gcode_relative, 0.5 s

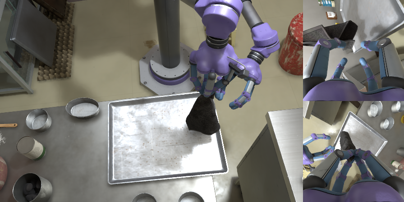R 818 -41 326, 24 -13 -96, -37 -93 4, 1, tips 0 -8 179, 9 2 181, 1 13 180, -13 8 178. L 775 68 125, 55 -71 -44, -75 -19 -64, 70, tips 0 44 179, 44 0 179, 0 -45 179, -45 0 179. Camera 1230 -235 1094, -48 1 -88, 20 97 -10

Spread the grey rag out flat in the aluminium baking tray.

T1 G91 G1 X0.0 Y0.0 Z0.0 A0.0 B0.0 C0.0 S0.0
T2 G91 G1 X3.0 Y-9.3 Z-8.7 A-1.7 B0.7 C1.8 S69.9
